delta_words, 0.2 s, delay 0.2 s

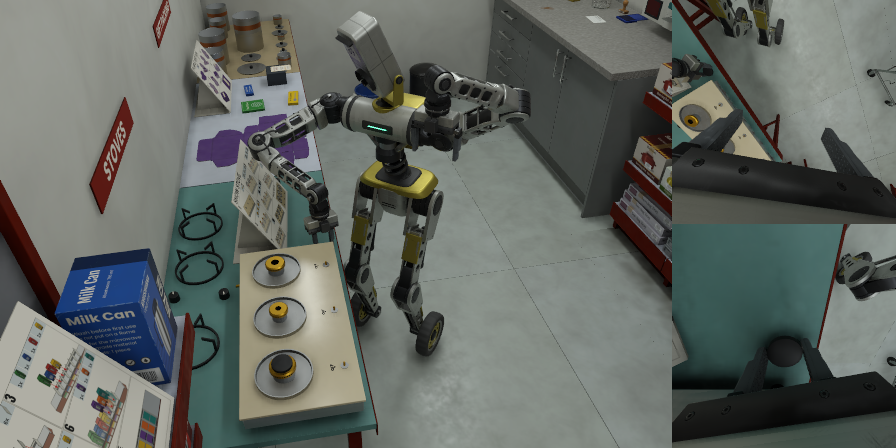R -121 1264 1520, 5 99 -11, 92 0 39, 47. L 225 794 1340, 0 100 0, 84 0 -54, 110. Base. Camera 1285, -4 61 79, 100 6 0

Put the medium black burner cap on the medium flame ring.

R left 12 up 66 near 6 close 10 B500500500
